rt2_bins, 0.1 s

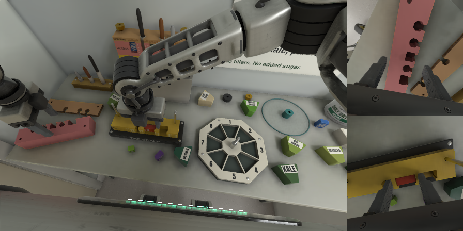R 335 104 73, 10 -1 -100, -5 -100 0, 48. L 309 410 77, 0 0 -100, 95 33 0, 67. Base. Head 5 57. Camera 110 6 479, 54 5 -84, 9 -100 0

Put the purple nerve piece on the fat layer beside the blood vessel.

0 128 128 129 128 128 128 145 128 128 128 128 128 128 99 128 128 128 128 128
